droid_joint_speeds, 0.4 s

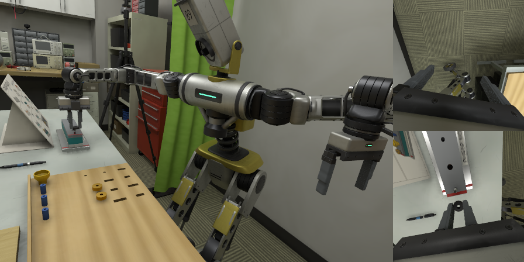R joints 63 90 -62 100 -90 90 -66, 354 -491 118, 0 0 -100, -97 25 1, 21. L joints 81 128 -64 133 -73 99 -113, 169 450 206, 0 0 -100, 86 -51 0, 110. Torso joints 311. Base. Camera 743 481 441, -74 -60 -30, -65 75 11

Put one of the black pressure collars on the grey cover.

[-0.03, 0.07, -0.01, -0.15, 0.03, -0.04, -0.21, 0.89, 0.00, 0.00, 0.00, 0.00, 0.00, 0.00, 0.00, 0.00, 0.000, 0.000, 0.000, 0.000]
